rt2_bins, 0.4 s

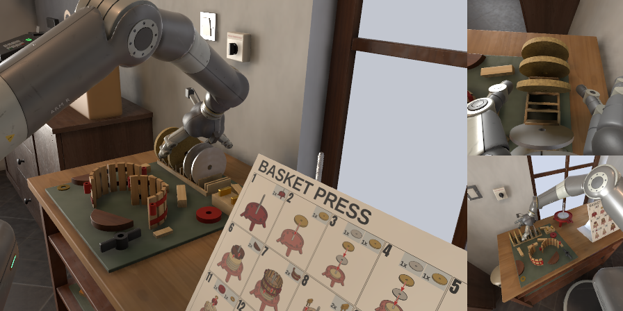R 520 601 886, -25 60 -76, 92 39 0, 126, tips 0 -75 176, 30 125 156, 0 74 179, -30 125 156. Base. Camera 345 -508 1316, 25 89 -38, 97 -26 3

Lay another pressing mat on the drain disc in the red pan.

0 128 128 117 128 127 128 45 128 128 128 128 128 128 128 128 128 128 128 128 128 128 128
